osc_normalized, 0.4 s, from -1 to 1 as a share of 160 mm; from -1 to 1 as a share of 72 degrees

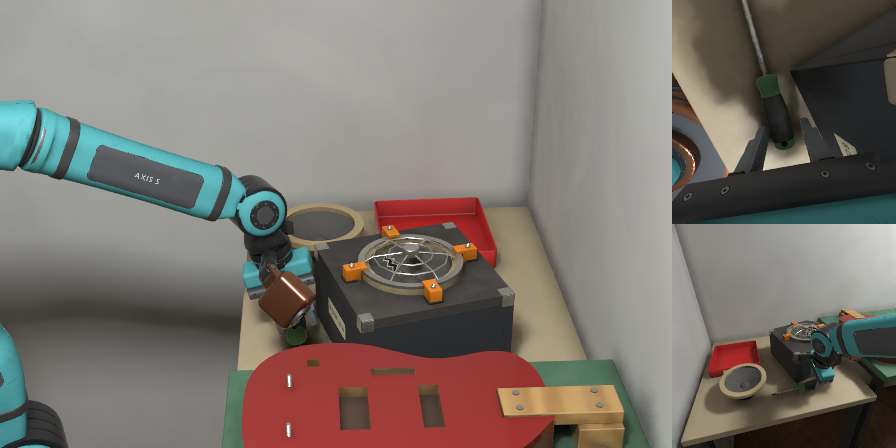R 505 -143 793, 21 -15 -97, 79 -55 26, 44. Base. Camera -357 -1456 1814, 52 72 -47, 81 -59 -2

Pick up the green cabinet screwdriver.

[-0.002, 0.001, -0.029, 0.000, 0.000, 0.000, 0.19, 0.000, 0.000, 0.000]
